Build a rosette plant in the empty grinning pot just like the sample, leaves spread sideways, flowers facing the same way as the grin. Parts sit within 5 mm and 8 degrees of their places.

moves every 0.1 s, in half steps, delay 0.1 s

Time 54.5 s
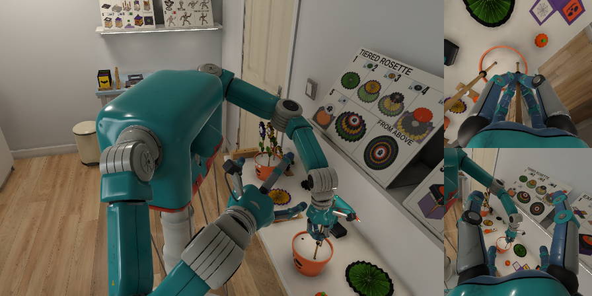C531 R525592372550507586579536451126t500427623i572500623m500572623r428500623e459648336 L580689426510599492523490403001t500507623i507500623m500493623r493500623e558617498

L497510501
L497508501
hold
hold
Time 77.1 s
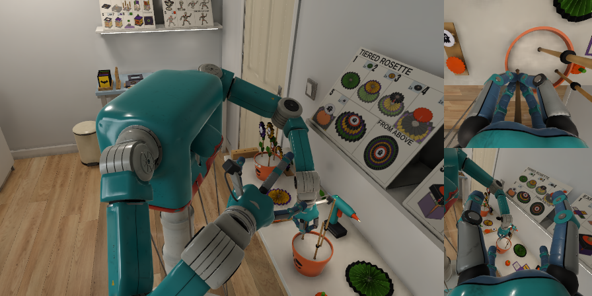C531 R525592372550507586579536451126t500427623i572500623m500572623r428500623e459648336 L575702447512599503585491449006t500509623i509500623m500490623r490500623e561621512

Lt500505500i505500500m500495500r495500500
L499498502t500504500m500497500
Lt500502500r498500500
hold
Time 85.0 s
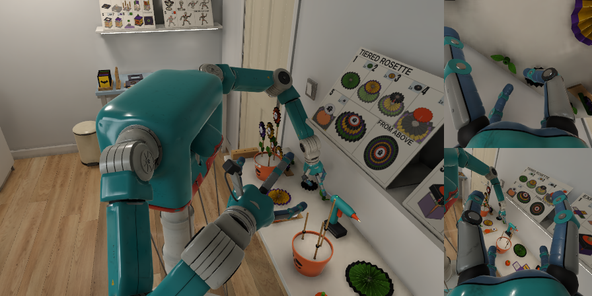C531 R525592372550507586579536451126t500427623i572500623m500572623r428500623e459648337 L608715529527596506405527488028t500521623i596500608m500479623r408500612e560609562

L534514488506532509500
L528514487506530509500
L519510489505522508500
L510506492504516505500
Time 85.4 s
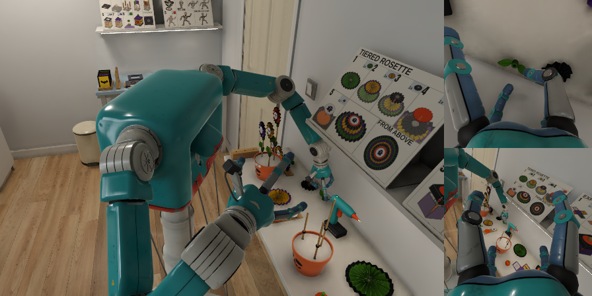C531 R525592372550507586579536451126t500427623i572500623m500572623r428500623e459648337 L616718526521598505403520512028t500521623i596500608m500479623r408500612e562615554

L503502495
L501500498500502500500
L500498500
hold
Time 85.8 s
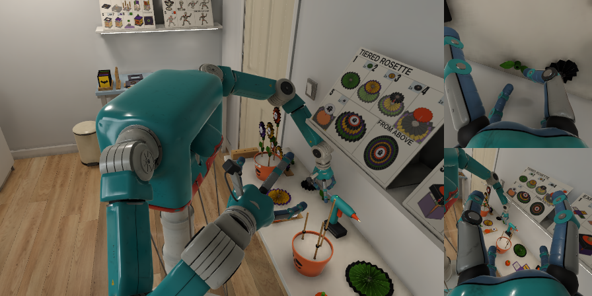C531 R525592372550507586579536451126t500427623i572500623m500572623r428500623e459648337 L616719526520598505403519516028t500521623i596500608m500479623r408500612e562616552

hold
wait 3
L501512503
L502526504
L503532502499500502500
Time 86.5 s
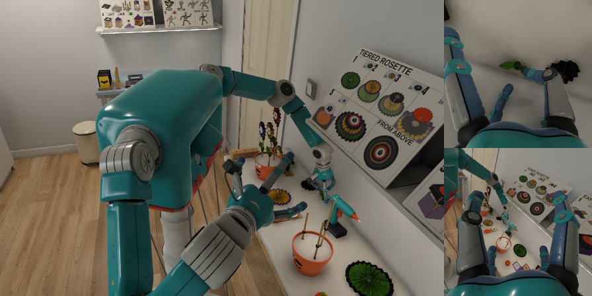C531 R525592372550507586579536451126t500427623i572500623m500572623r428500623e459648337 L616721526520598505403519516028t500521623i596500608m500479623r408500612e562617552

L505528503
L503528502
L504526500
L503522502
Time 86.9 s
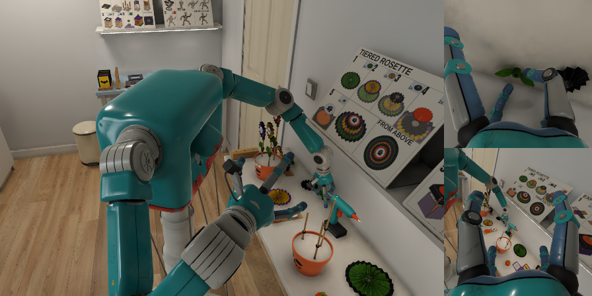C531 R525592372550507586579536451126t500427623i572500623m500572623r428500623e459648337 L618729526519598504403518515028t500521623i596500608m500479623r408500612e560626547

L503518502
L502510501
L500502500
hold
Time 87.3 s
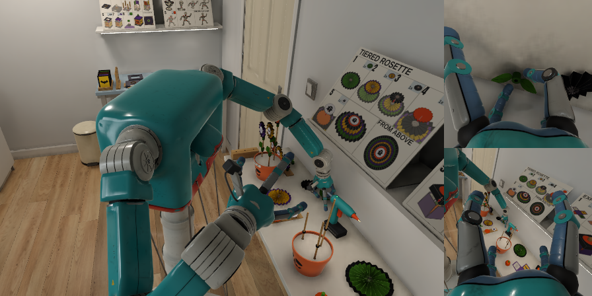C531 R525592372550507586579536451126t500427623i572500623m500572623r428500623e459648337 L619732526520598504403519515028t500521623i596500608m500479623r408500612e559630545

L497498501
hold
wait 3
L502502501t500496500m500504500
L502508501
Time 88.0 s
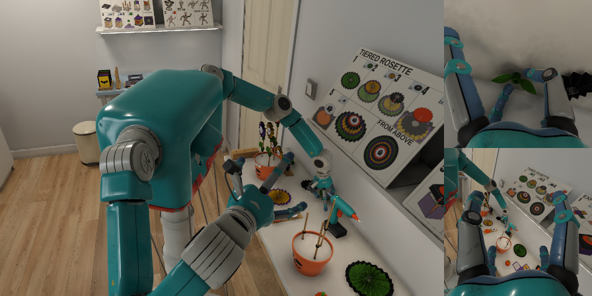C531 R525592372550507586579536451126t500427623i572500623m500572623r428500623e459648337 L619732526520598505403519516028t500521623i596500608m500479623r408500612e558630544

L499508502t500496500m500504500
Lt500496500m500504500
Lt500496500m500504500
Lt500496500m500505500
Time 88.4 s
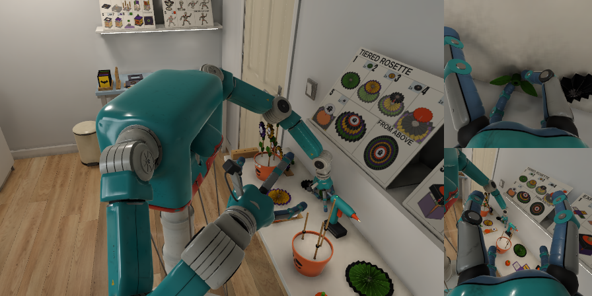C531 R525592372550507586579536451126t500427623i572500623m500572623r428500623e459648337 L619733527520598505403519516019t500516623i596500608m500483623r408500612e558632543

Lt500496500m500505500
Lt500496500m500505500
Lt500498499i499500501m500504498
Lt500495497i496500504m500509495r498500499
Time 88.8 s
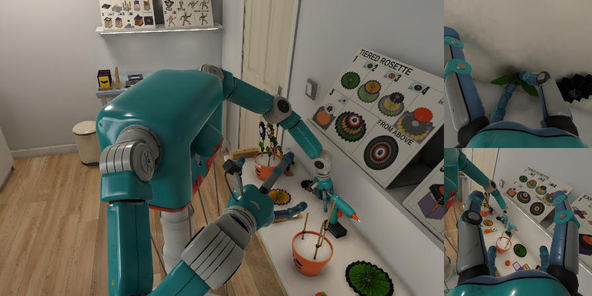C531 R525592372550507586579536451126t500427623i572500623m500572623r428500623e459648337 L619733527520598505403519516012t500512623i596500608m500486624r408500612e558632543

Lt500494496i495500504m500510493r502500502
Lt500493497i495500504m500510495r504500503
L498494499t500493497i495500504r506500504
L496482500i495500504r505500504
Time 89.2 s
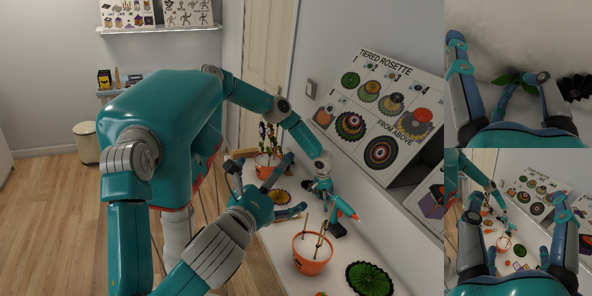C531 R525592372550507586579536451126t500427623i572500623m500572623r428500623e459648337 L619733527520598505403519516011t500512623i591500613m500488622r410500614e558632543

L496468500i494500504r506500504
L493460500
L489456498t500493496i495500503r503500502
L488462500i494500503r503500502
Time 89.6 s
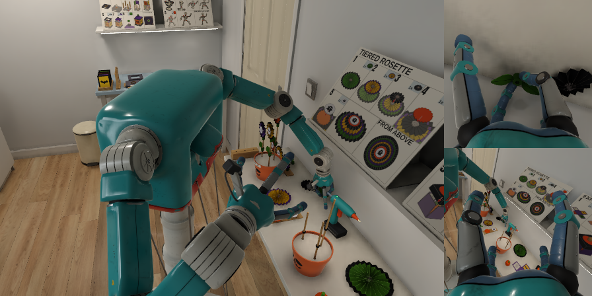C531 R525592372550507586579536451126t500427623i572500623m500572623r428500623e459648337 L618727526520598505403519516010t500512623i585500617m500488623r416500618e560623549

L493470500
L496484500i495500503r501500501
Li495500503
Lr499500499
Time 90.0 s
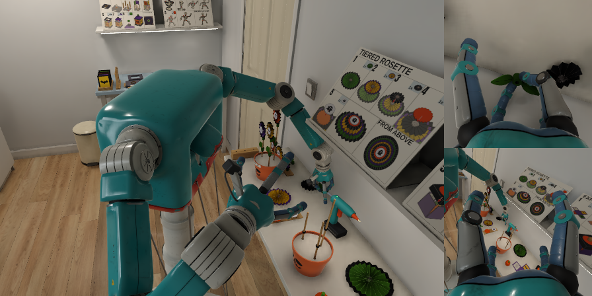C531 R525592372550507586579536451126t500427623i572500623m500572623r428500623e459648337 L617722526520598505403519515010t500512623i580500620m500488623r418500619e561620551

Li498500501r498500499
L496496500
L480494494497502501500
L458490487493502503500
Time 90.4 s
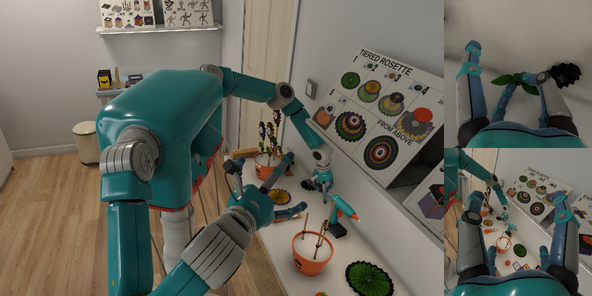C531 R525592372550507586579536451126t500427623i572500623m500572623r428500623e459648337 L616722526519598505403519516010t500512623i576500622m500488623r418500619e561620551

L434482481488504504500e501462536
L419472474486504503500
L412462467486506503500
L412454463485506505500
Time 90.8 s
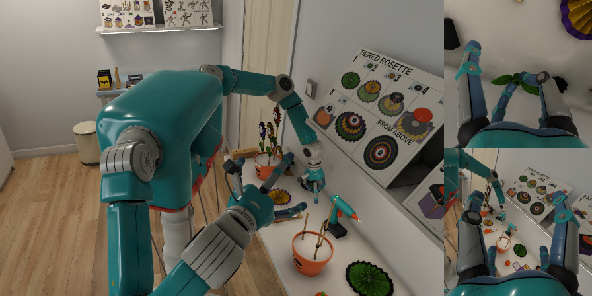C531 R525592372550507586579536451126t500427623i572500623m500572623r428500623e459648336 L604719522518598497403518517010t500512623i576500622m500488623r417500619e561612558

L417448463485506505500
L421444461488506504500
L427438458491508503500
L431434456492508502500
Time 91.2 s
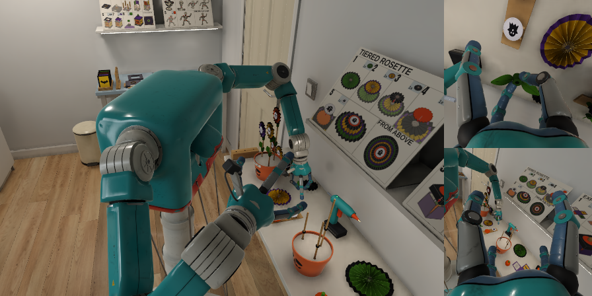C531 R525592372550507586579536451126t500427623i572500623m500572623r428500623e459648336 L584707513514598486403517520010t500512623i576500622m500488623r416500619e558602568

L436428455492506502500
L439426454493506503500
L446424451494508501500
L449420450496508500500
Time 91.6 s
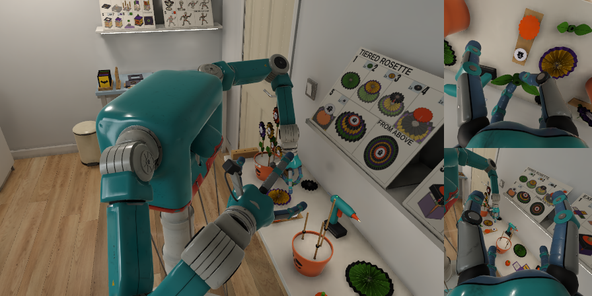C531 R525592372550507586579536451126t500427623i572500623m500572623r428500623e459648336 L570692503512597480404517524010t500512623i576500622m500488623r416500619e557595571

L455418448497506501500
L461418446499506502500e513456473
L466418445500506500500e515456462
L470416443500506500500e514454456
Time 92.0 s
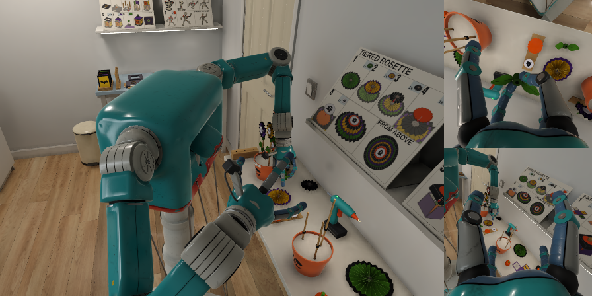C531 R525592372550507586579536451126t500427623i572500623m500572623r428500623e459648336 L562675491511597477406518528010t500512623i576500622m500488623r416500619e559586565

L474416441502506501500
L481414438503506499500
L487416435504504498500
L494418432506504499500
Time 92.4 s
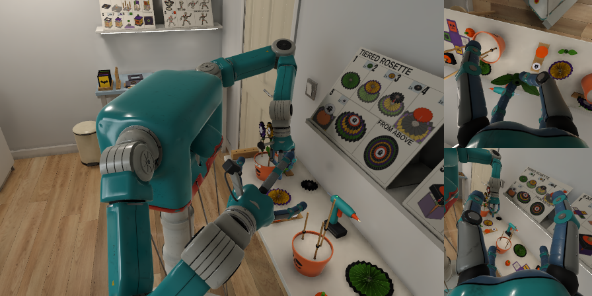C531 R525592372550507586579536451126t500427623i572500623m500572623r428500623e459648336 L557659480511597478407518532010t500512623i576500622m500488623r416500619e561578558

L500424429507502500500
L508428424508500498500
L520438418510500499500
L529450414512498500500e499472402
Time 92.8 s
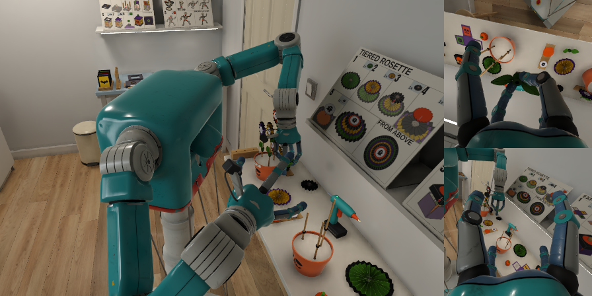C531 R525592372550507586579536451126t500427623i572500623m500572623r428500623e459648336 L558641463512598484408517535010t500512623i576500622m500488623r416500619e563568537

L542472413514494500500e498488396
L551494414514492500500
L552524422512488500500
L556544431512486500500
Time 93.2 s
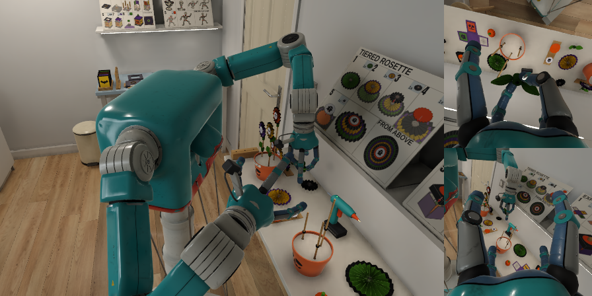C531 R525592372550507586579536451126t500427623i572500623m500572623r428500623e459648336 L566637446512599494406513533010t500512623i576500622m500488623r416500619e562567520

L554562442510486499500t500492496m500509496
L550570449507486500500
L544576461507486500500
L536574471504488500500
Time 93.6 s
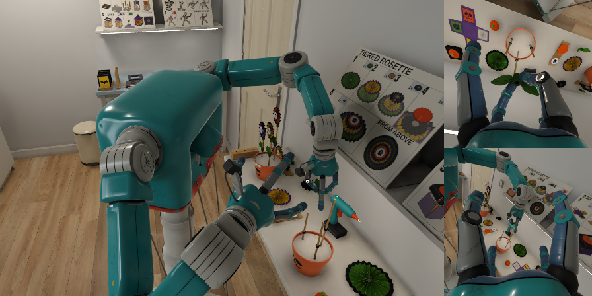C531 R525592372550507586579536451126t500427623i572500623m500572623r428500623e459648336 L578651432510599504403509523010t500511623i576500622m500488623r416500619e560582497

L525560480502490501500
L515540488500494500500
L507518497
L500504500
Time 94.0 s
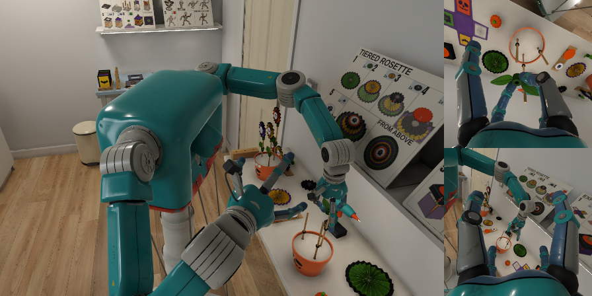C531 R525592372550507586579536451126t500427623i572500623m500572623r428500623e459648336 L583663428509599506402508517010t500511623i576500622m500487623r416500619e558591491

hold
hold
hold
hold
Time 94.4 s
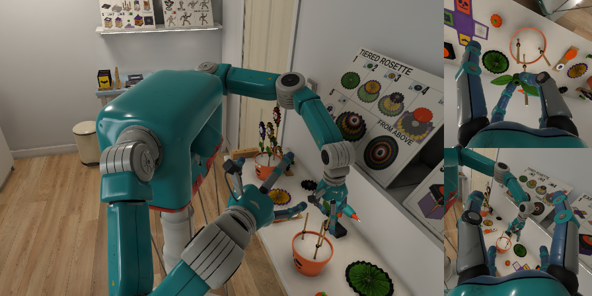C531 R525592372550507586579536451126t500427623i572500623m500572623r428500623e459648336 L583663428509599506402508517010t500511623i576500622m500487623r416500619e558591491

hold
L497500501
L496502500
L492504497
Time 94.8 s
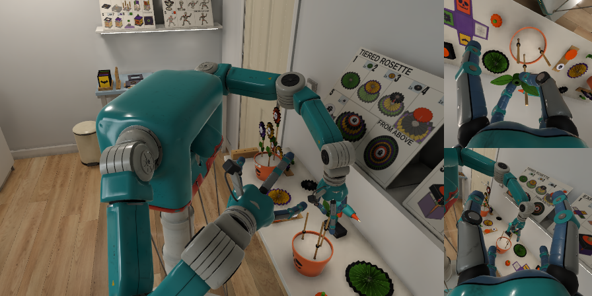C531 R525592372550507586579536451126t500427623i572500623m500572623r428500623e459648336 L583664428509599506402508517010t500511623i576500622m500487623r416500619e558591491

L492504497
L492506497
L493506496
L493506496
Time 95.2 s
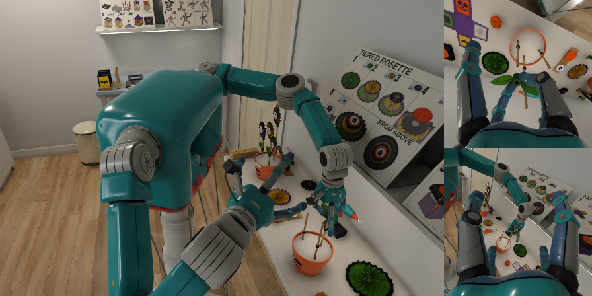C531 R525592372550507586579536451126t500427623i572500623m500572623r428500623e459648336 L582665427509599506402508517010t500511623i576500622m500487623r416500619e557592491

L492504497
L492504497
L492504497
L492506497
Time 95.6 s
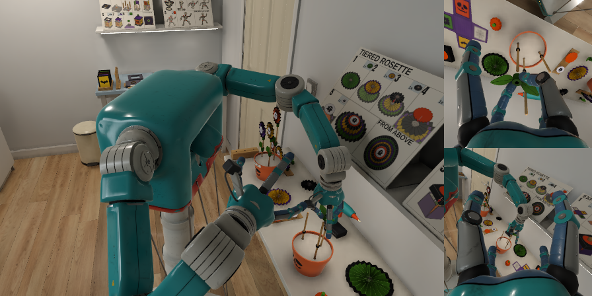C531 R525592372550507586579536451126t500427623i572500623m500572623r428500623e459648336 L581667426509599506402508517010t500511623i576500622m500487623r416500619e557593490

L496506500
L497508501
L501508503
L501508503
